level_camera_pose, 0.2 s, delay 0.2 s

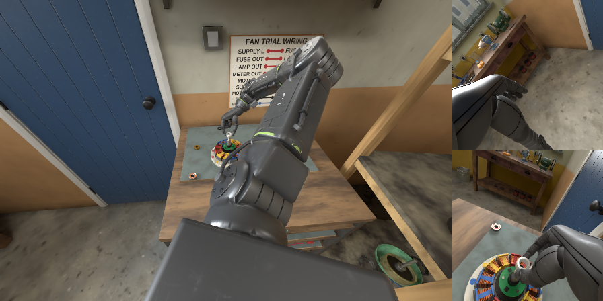R 14 410 547, -1 94 -34, -100 0 2, 9, tips 13 25 105, 13 55 105, 5 37 56, -8 35 50, -18 34 45. L -505 339 -220, 0 100 0, 97 0 -26, 81, tips 13 10 103, 18 -89 104, 3 -90 105, -11 -90 102, -24 -88 86. Base. Head -75 43. Camera 1405, 0 68 73, 100 0 0
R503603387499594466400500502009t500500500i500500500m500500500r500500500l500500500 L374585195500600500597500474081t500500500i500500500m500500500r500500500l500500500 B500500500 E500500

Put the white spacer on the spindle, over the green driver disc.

R504607387499594466400500502000t501505499i501496499
